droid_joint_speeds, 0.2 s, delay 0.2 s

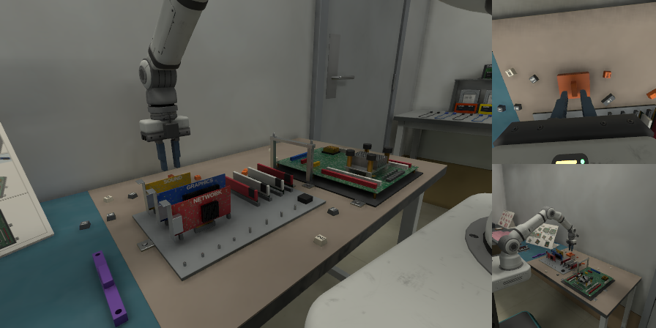R joints -10 57 71 0 52 3, 720 113 65, 0 0 -100, 12 -99 0, 24. Torso joints 514. Base. Camera 83 274 268, 81 -50 -32, -54 -84 -3

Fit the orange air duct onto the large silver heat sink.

[0.00, 0.02, 0.01, 0.00, -0.03, 0.00, 0.78, 0.000, 0.000, 0.000, 0.00]
